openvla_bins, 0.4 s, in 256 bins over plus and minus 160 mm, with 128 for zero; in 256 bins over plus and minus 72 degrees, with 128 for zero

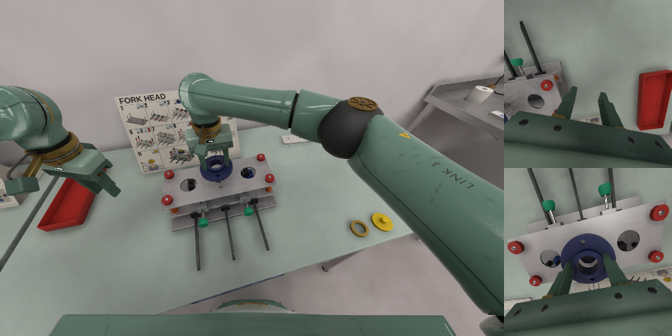R -109 -13 507, -1 66 75, -97 19 -17, 53. L -362 54 414, 0 66 75, -99 -11 10, 40. Base. Head 0 49. Camera 552, 0 -66 -75

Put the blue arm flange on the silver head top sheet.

128 132 135 128 127 127 101 128 128 128 128 128 128 93 128 128 128 128 128
